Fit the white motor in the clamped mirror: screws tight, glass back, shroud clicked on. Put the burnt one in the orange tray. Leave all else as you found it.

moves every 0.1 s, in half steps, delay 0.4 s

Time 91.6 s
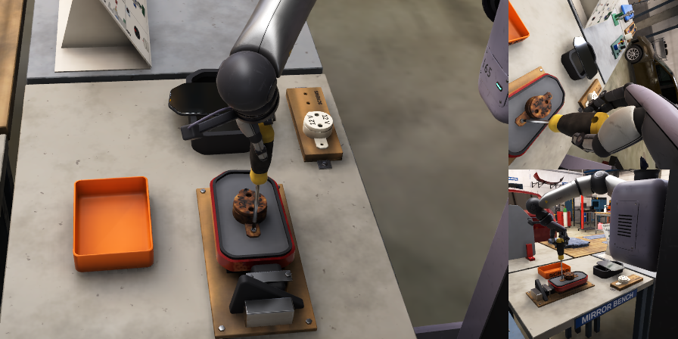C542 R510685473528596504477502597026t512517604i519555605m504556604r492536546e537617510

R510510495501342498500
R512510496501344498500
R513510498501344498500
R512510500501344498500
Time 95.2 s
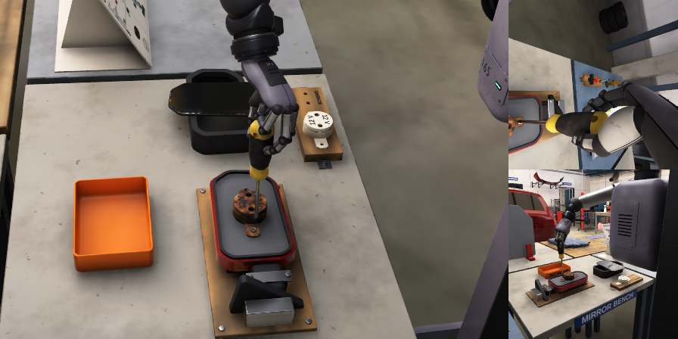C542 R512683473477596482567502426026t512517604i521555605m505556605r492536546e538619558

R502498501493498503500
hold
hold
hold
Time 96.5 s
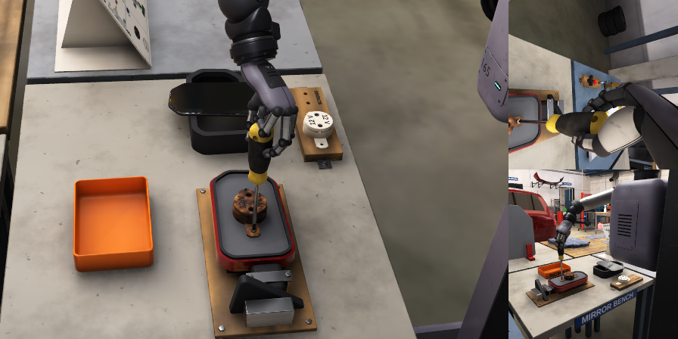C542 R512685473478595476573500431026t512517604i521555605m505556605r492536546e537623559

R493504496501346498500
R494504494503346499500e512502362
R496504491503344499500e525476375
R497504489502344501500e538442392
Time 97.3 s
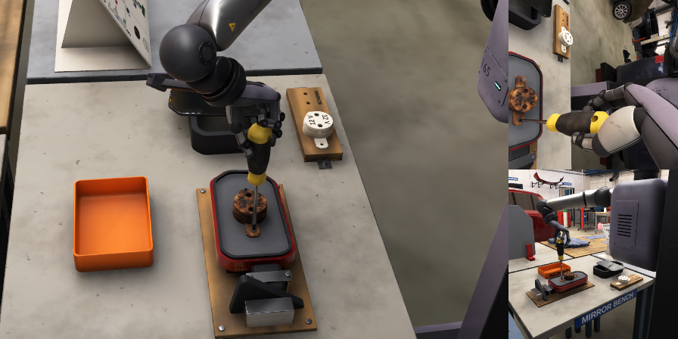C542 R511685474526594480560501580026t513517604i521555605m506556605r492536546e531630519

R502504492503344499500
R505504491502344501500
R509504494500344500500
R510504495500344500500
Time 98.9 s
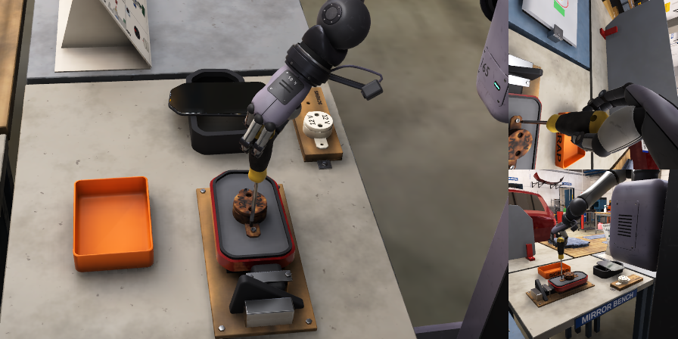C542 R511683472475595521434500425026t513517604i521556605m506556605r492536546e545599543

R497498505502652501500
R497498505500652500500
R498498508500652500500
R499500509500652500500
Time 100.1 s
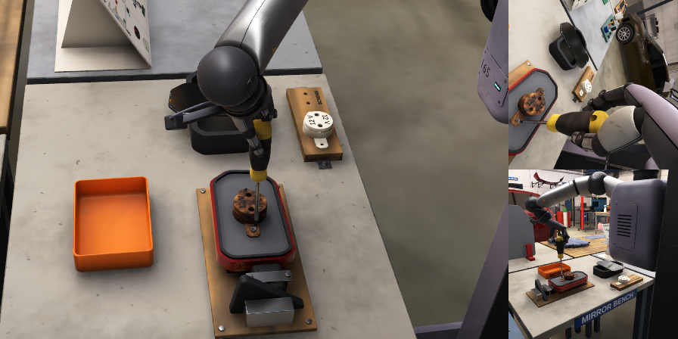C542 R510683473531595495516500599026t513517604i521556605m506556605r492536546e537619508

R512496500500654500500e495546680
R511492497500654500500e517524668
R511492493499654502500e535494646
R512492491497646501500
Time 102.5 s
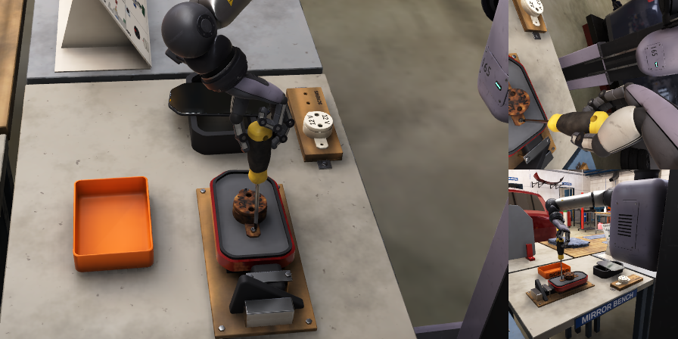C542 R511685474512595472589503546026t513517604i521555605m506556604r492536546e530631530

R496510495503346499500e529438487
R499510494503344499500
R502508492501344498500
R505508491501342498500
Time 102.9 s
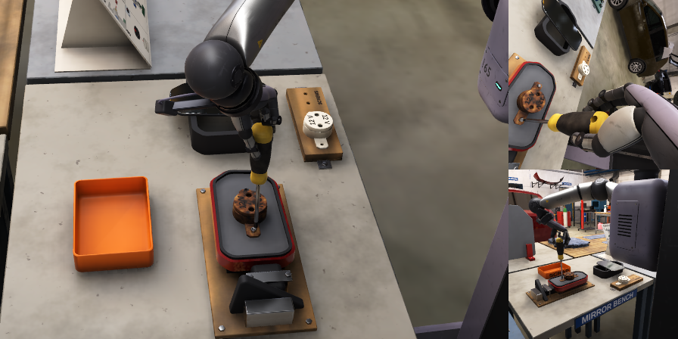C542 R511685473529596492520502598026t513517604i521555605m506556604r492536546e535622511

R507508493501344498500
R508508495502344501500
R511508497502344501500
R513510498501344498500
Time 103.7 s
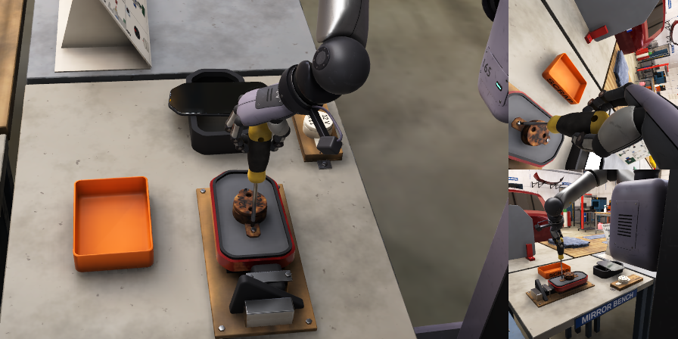C542 R510684472500595530400500501026t512517604i520555605m505556604r492536546e541603524

R500486500500526500500
R496488495500590500500
R496494495500632500500
R496496495501648503500
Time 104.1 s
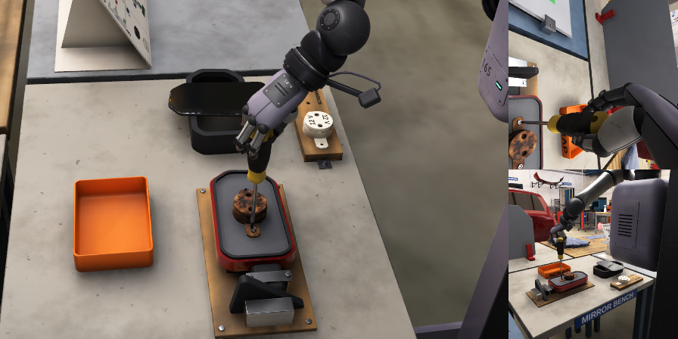C542 R511684472479595521432501427026t512517604i520555605m505556604r492536546e543602543

R496498500502652501500i497486495
R496498502502652501500
R497498505500652500500
R499498506500652500500
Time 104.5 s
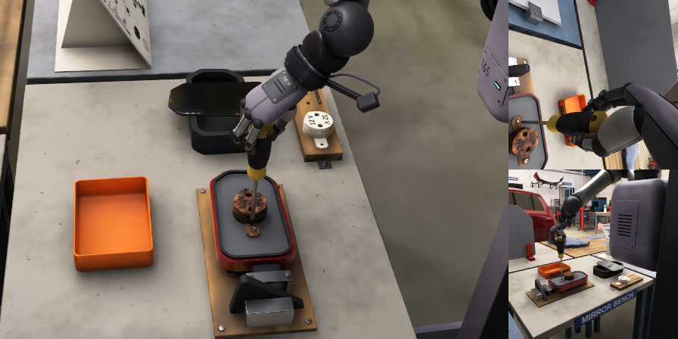C542 R510683472487596527412501453026t513517604i521555605m505556604r492536546e544599535

R501498506500652500500
R501498506500652500500
R503498507502652501500
R502498508500652500500
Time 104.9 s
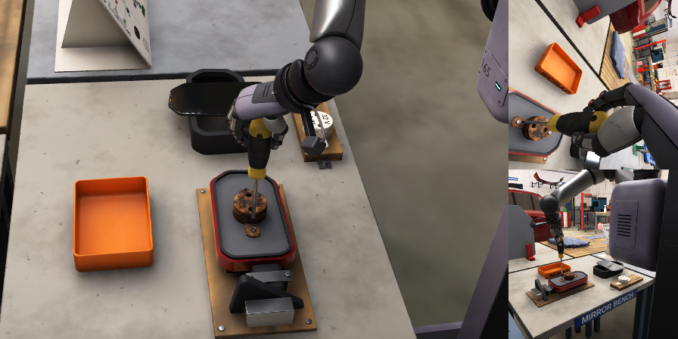C542 R510683473513595527408501539026t513517604i519556605m505556604r492536546e543604517

R505498508500652500500
R505498508500654500500
R507500507500654500500
R509500505501654498500t502527491e471516600
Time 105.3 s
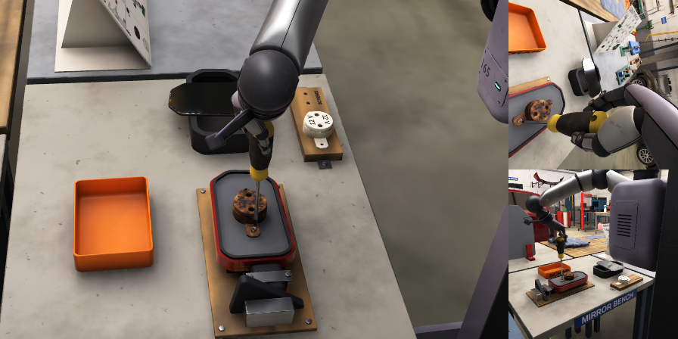C542 R510683473529595507472502596026t513517604i519556605m505556604r492536546e539614509

R511498502501652498500e471528635
R512498500499652497500e476544661
R510494499498654499500e492540669
R509494496497654501500e515514659
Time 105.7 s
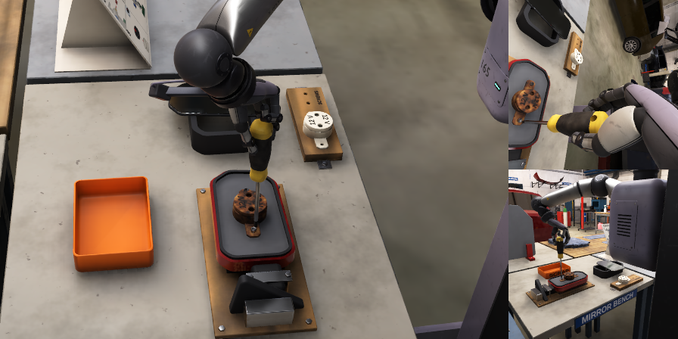C542 R511683473523595481557502582026t513517604i519556605m505556604r492536546e535620514

R509492494499654502500
R510494492497646501500
R510494492497604498500
R508496495496556500500t501527491
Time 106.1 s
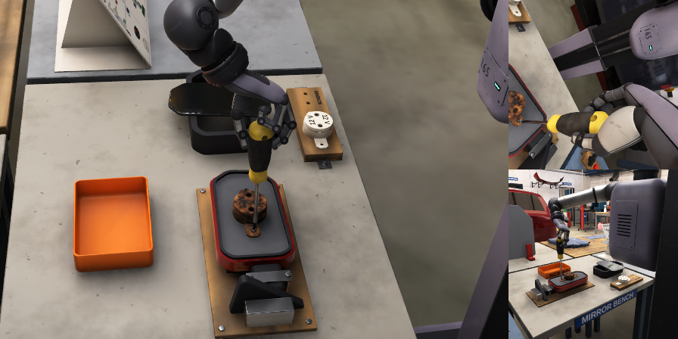C542 R511684473501595470600501508026t513517604i519556605m505556604r492536546e531625538

hold
hold
R501498498500500500500
hold
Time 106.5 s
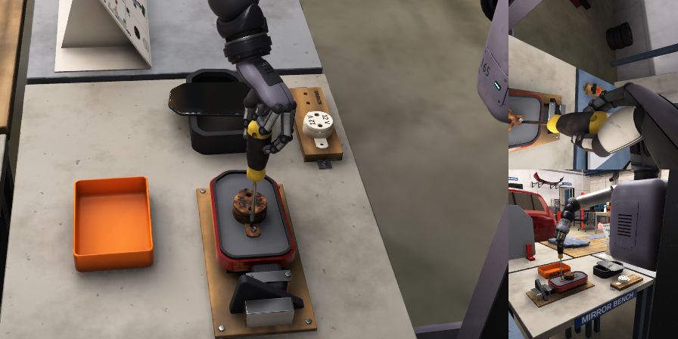C542 R512683473478595479574502432026t513517604i519556605m505556604r492536546e537621557

R502504497
R504516498503500499500
R503522499504474500500
R499516502504426500500
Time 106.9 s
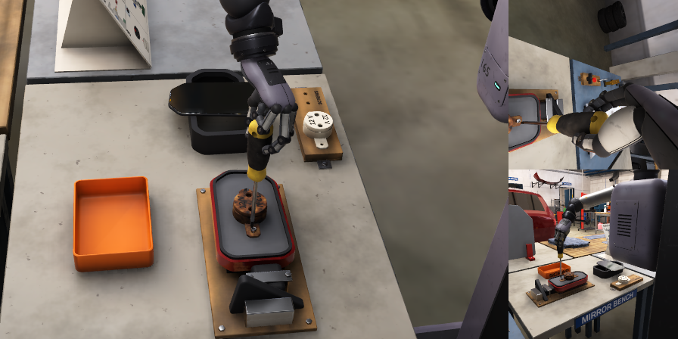C542 R512683473477595480568501426026t512517604i519555605m505556605r492536546e538620559

R498512503503382499500
R493510503501356498500
R492510502501348498500
R493510500501344498500
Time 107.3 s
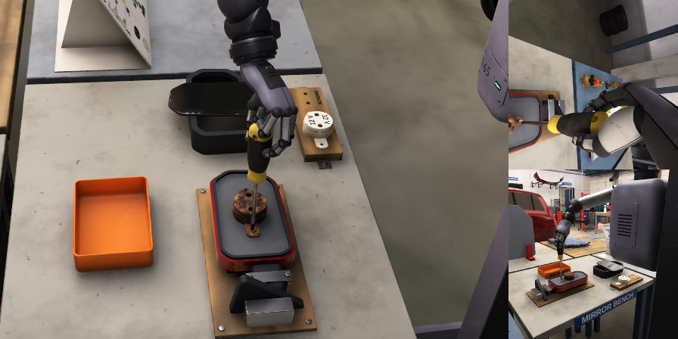C542 R512684473478595479572502431026t511517604i519555605m505556604r492536546e537621558

R494510499503344499500
R493510496503344499500t504528491i499488496
R494510494503346499500e519480373
R494510491503346499500e535450385
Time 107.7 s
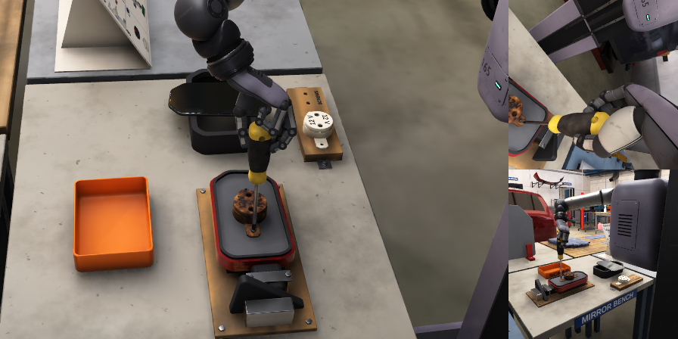C542 R511685474499595470600502503026t511517604i519555605m505556604r492536546e531628544

R494508491504346500500e545428403
R495508492504344500500e545426431
R497508493504344500500e538430465
R497510493503344499500e528436496
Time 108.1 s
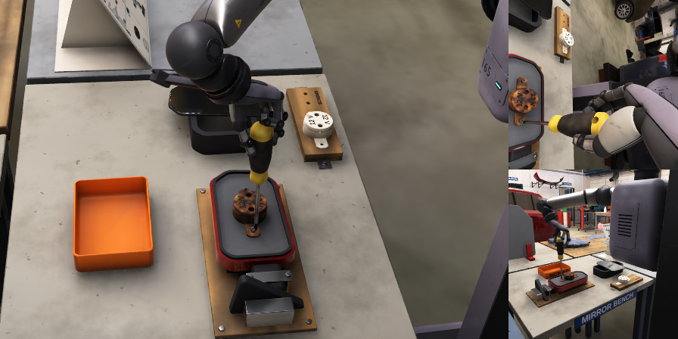C542 R511685474522595480560503580026t510517604i520555604m505556604r492536546e531630522

R500510493501344498500t505528491e522438521
R502508492501344498500
R505508491501344498500
R508508491500344500500
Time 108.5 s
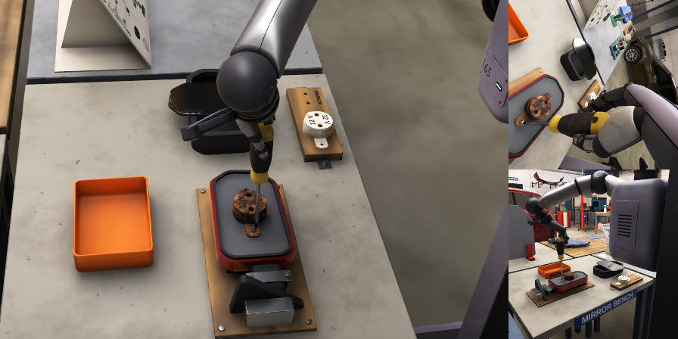C542 R510685473528596505477501597026t511517604i520555604m505556604r492536546e538617509

R510510495500344500500
R512510496500344500500
R513510498503344499500t506528491
R513510501503344499500
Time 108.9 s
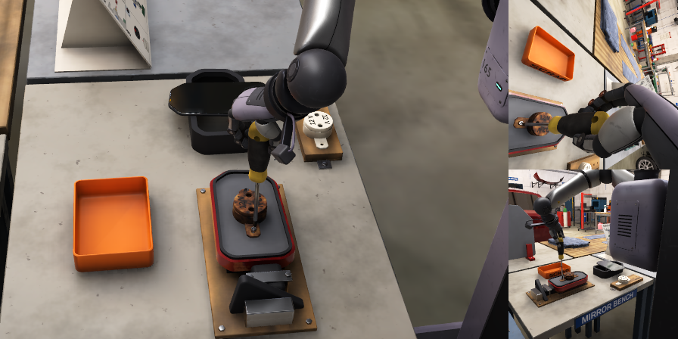C542 R510684473514596526410501543026t511517604i520555604m505556604r492536546e541607514

R512502503500370500500
R508492502500416500500
R502488501500488500500
R496488495500562500500
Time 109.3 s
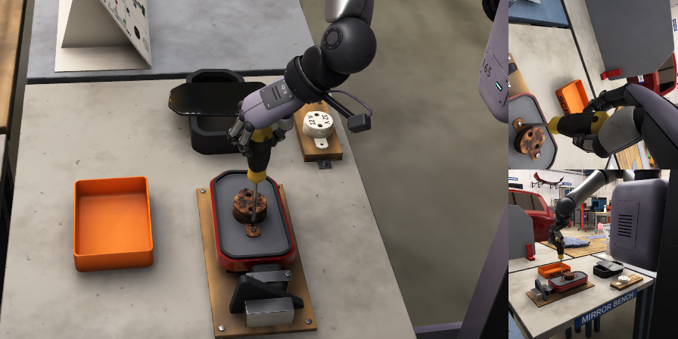C542 R510684472489596527409501457026t511517604i520555604m505556604r492536546e543601531

R494490494500616500500
R494494494499642502500
R494498499501650503500
R494498501501652503500
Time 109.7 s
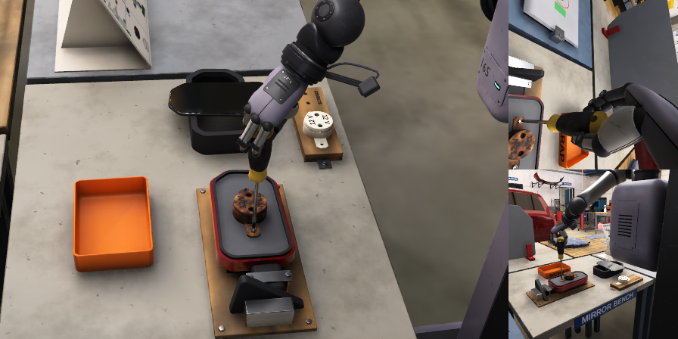C542 R511684472479596521433502426026t513517604i520555605m505556604r492536546e544600544

R497498505502652501500
R499498506500652500500
R500498507500652500500
R500498507500652500500
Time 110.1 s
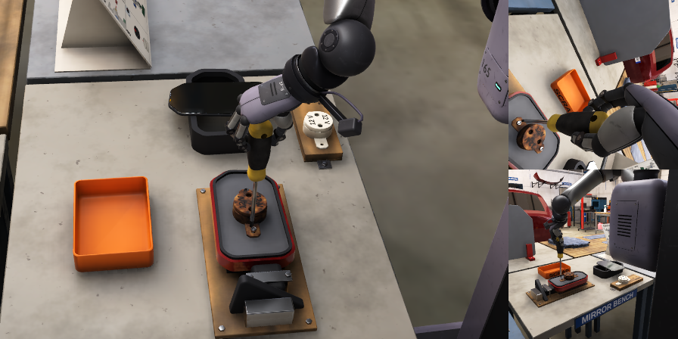C542 R510683472500596529400502496026t514517604i520556605m505556604r492536546e544599527

R502498508502652501500
R502498508500652500500
R504500509500652500500
R506498509500652500500
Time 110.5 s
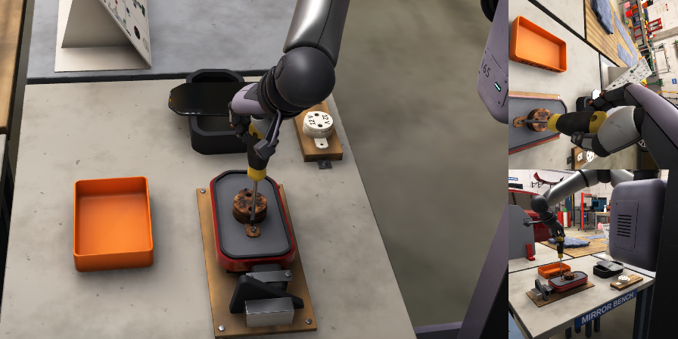C542 R510683473523596518434502575026t514517604i520556605m505556604r492536546e542606512

R507498507500652500500t502528491i498486496
R509498505501654498500e471518585
R510500504501654498500e468526621
R512498503501654498500e469538653
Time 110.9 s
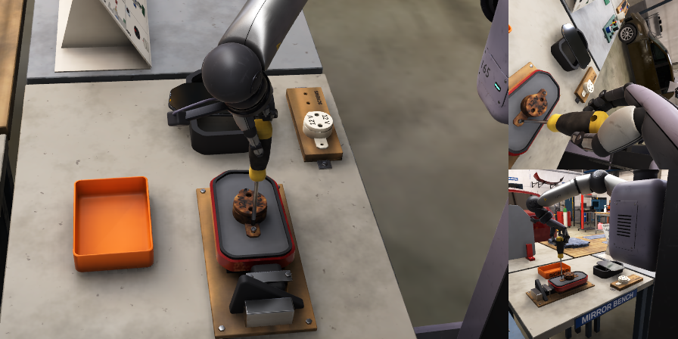C542 R510683473528596493516502599026t514517604i520556605m505556604r492536546e538616509

R512496500500654500500e483542668
R511494497500654500500e502536665
R510494495499654502500e521512649
R510494492499654502500t501527491
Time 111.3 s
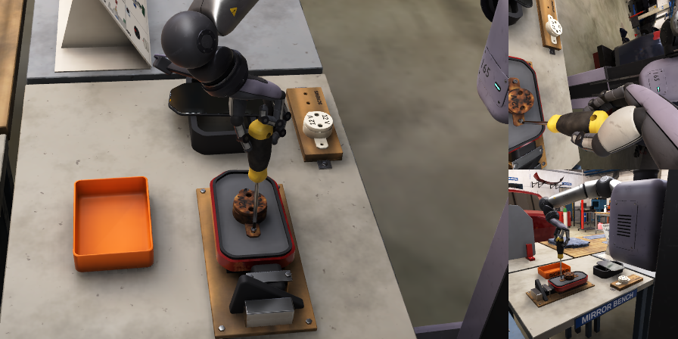C542 R511683473513596474587502550026t513518604i520556605m505556605r492536546e533621521

R509492489497626501500
R508492491496580500500
hold
R502498497
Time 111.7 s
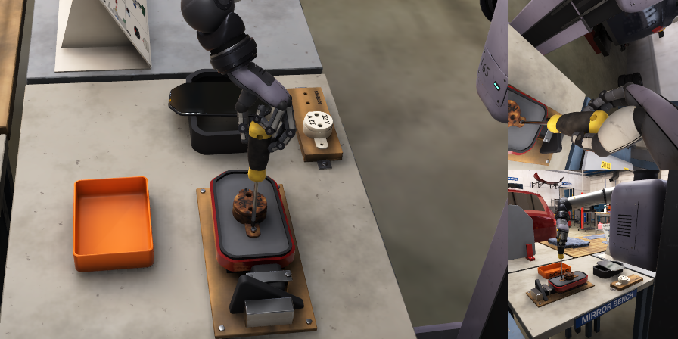C542 R511684473488596475593502464026t513518604i520556605m505556605r492536546e533626547

hold
hold
R503512499500498500500
R503522499501490498500
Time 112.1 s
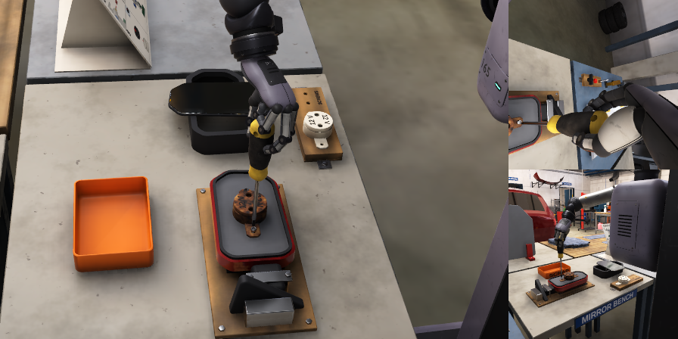C542 R512683473478596481567501426026t512518604i520556605m505557605r492536546e538622559

R499522502501450498500
R496512502500402500500
R495510504501366498500
R494508501501350498500
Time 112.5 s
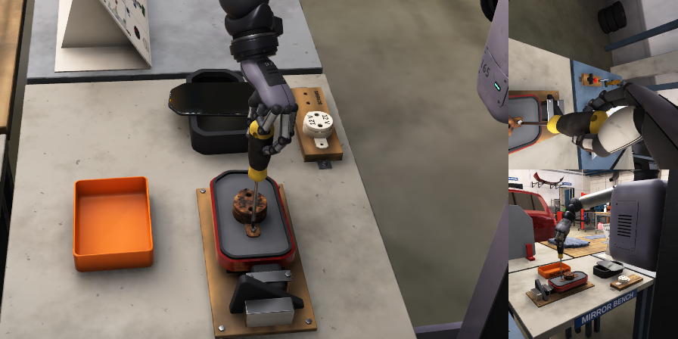C542 R512684473478596481568501426026t512518604i520556605m505557605r492536546e538622559

R496506500501346498500
R494506499502344501500
R495506497503344499500
R494506494503344499500t504527491e517484370
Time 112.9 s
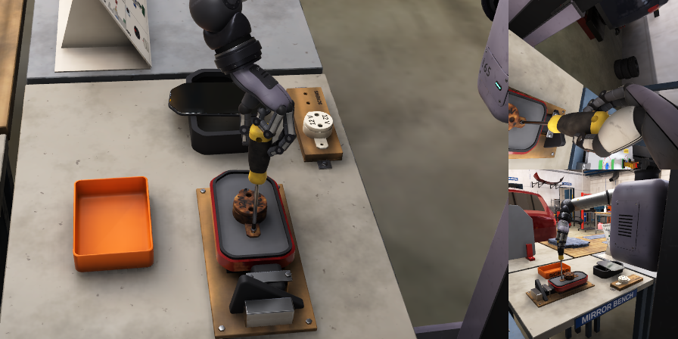C542 R512685474491596473596501471026t511518604i520556605m505557605r492536546e533628551

R495506492503346499500e531452378
R495506492503346499500e543428395
R495506492502346501500e543426423
R496506495502344501500e537430459
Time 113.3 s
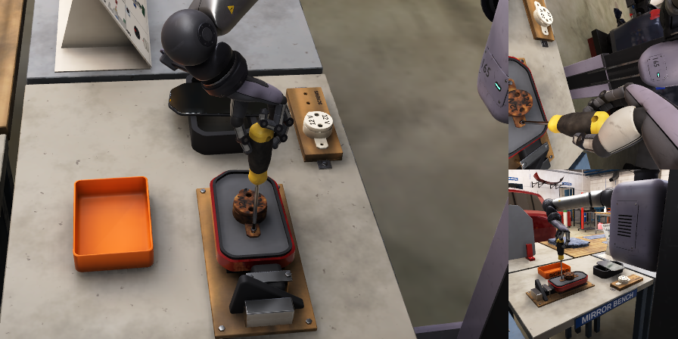C542 R511685474515596475583502556026t511518604i520556605m505557605r492536546e530631529

R497506493502344501500
R499506494503344499500
R502506492503344499500
R505506491502344501500
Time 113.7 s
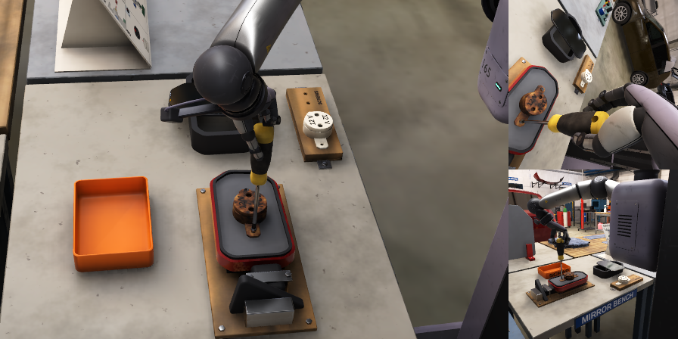C542 R511685473528596496510502600026t512518604i520556605m505556604r492536546e535622511

R507506493502344501500
R509506494500344500500t505527492i498486495
R510506495501342498500
R511506497501342498500
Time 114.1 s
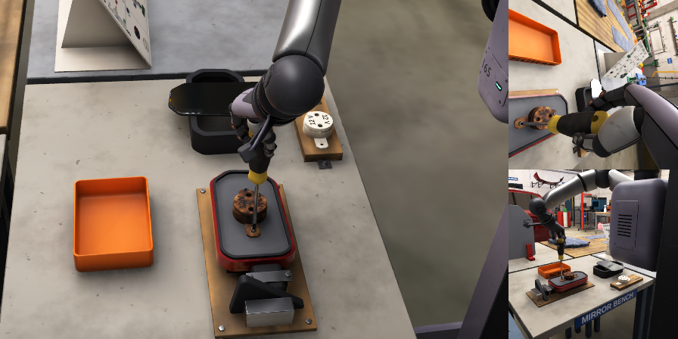C542 R510685473520596520429501570026t511518604i520556605m505557604r492536546e540611512

R512506500500344500500
R512504500500352500500
R511488502500394500500
R507472500501440503500
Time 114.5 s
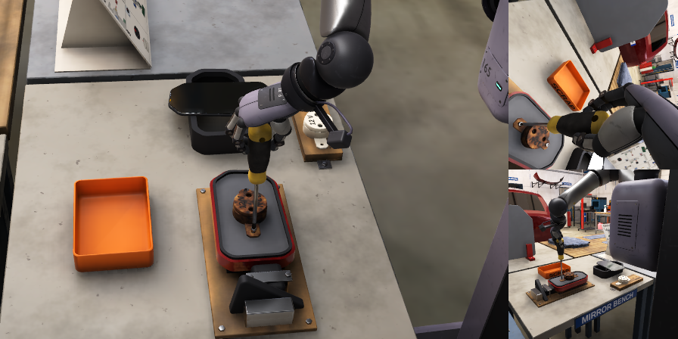C542 R510685472497596528401501489026t512518604i519555605m505556604r492536546e541603525

R502470497
hold
hold
hold
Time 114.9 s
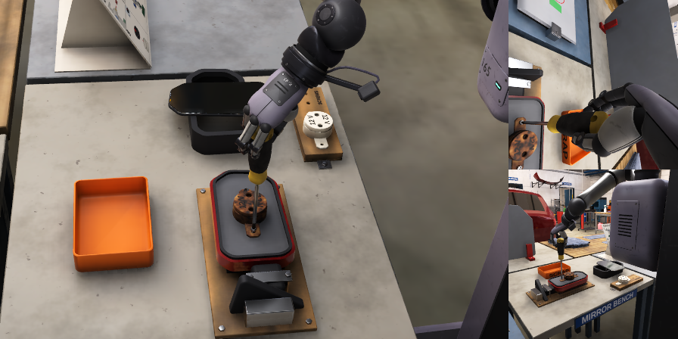C542 R511684473479596519435501424026t513517604i519556605m505556604r492536546e543602544

hold
R474482524482506475500e505516553
R449470544464512452500e505542595
R450482551445518436500
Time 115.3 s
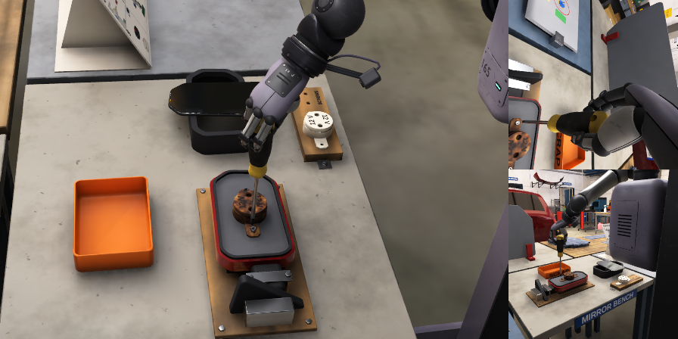C542 R511681472477596518440500420026t513517604i519556605m505556604r492536546e545600547

R474510543439522434500
R506542529437526438500
R531564522436532440500t502527491
R558582517434536443500
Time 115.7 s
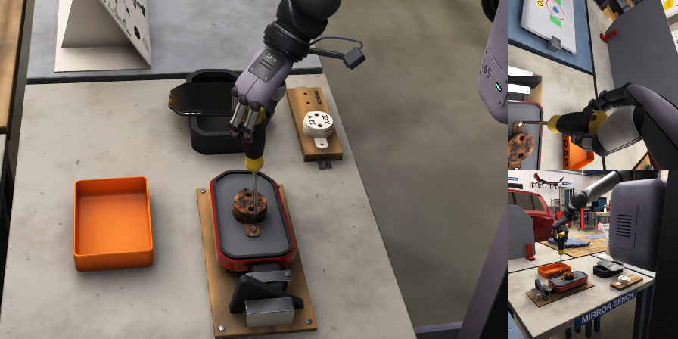C542 R507679476493600507436501423026t513517604i519556605m505556604r492536546e546602554

R576592514435538449500
R586592506442534457500e509540524
R587586500451530465500
R585582496457528474500
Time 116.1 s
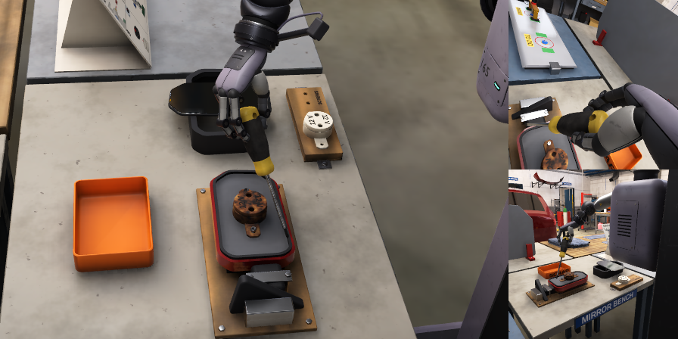C542 R509685480527591469425499434026t513517604i519556605m505556604r492536546e545618570

R588596498461532479500
R594612499466538483500
R601624496466540486500
R601622492470538488500e483664466
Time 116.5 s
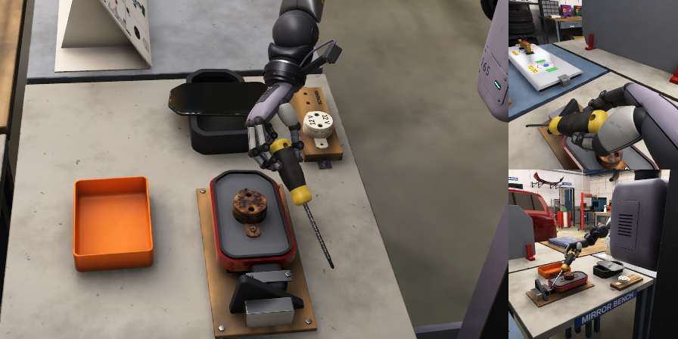C542 R523700480537567436414500450026t513517604i519556605m505556604r492536546e547628577

R574600491478528494500
R542572493
R515554498t501525493i499487496m500490497
R504546498t501519495i499490497m500492498
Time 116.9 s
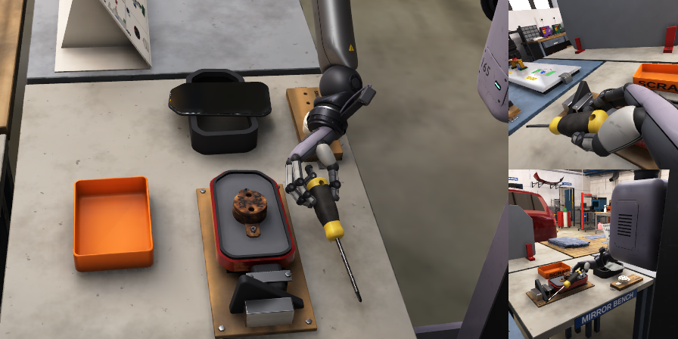C542 R538718479527548417405500469026t513518604i519556605m505556604r492536546e540639570

R501544498t501522494i499489497m500491497
R501542498t502518495i499491497m500492497
R501530498t501506499i499497499m500497499
Rt500499500i500501500m500501500
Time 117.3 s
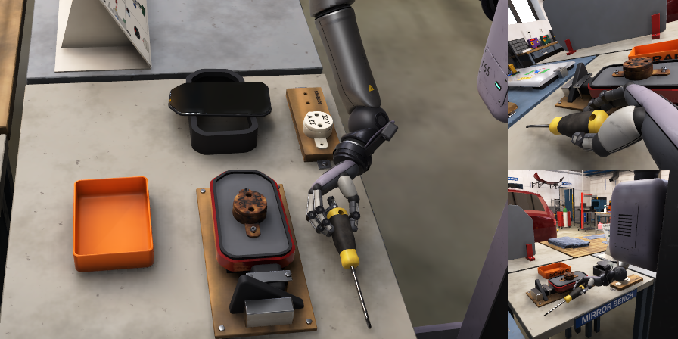C542 R545731478520542411403500478026t512518604i520556605m505557605r492536546e540658566

Rt500498500i500502500m500502500
Rt500497500i500503500m500503500
Rt500496500i500504500m500504500
Rt501493500i500510500m500510500r500499504
